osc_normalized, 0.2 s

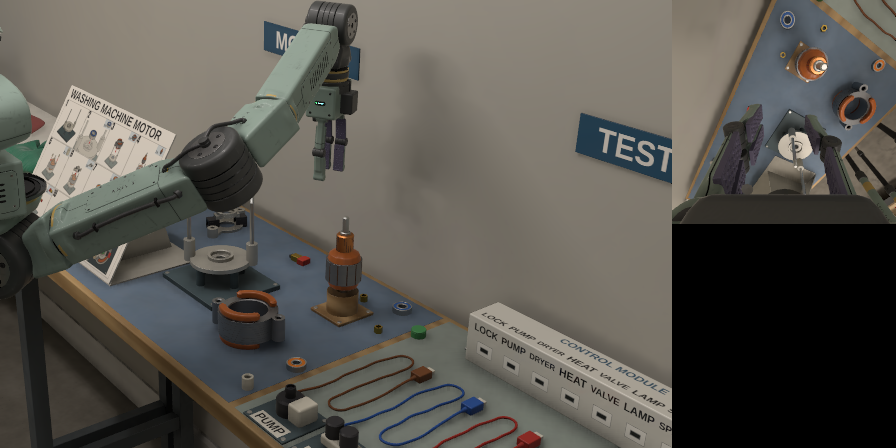R 761 -99 249, -1 1 -100, -86 -51 0, 50. Base. Camera -238 -1306 791, 60 70 -38, 77 -64 4

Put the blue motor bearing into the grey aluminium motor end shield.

[0.145, -0.266, -0.129, 0.012, -0.002, -0.130, 0.17, 0.000, 0.000, 0.000]
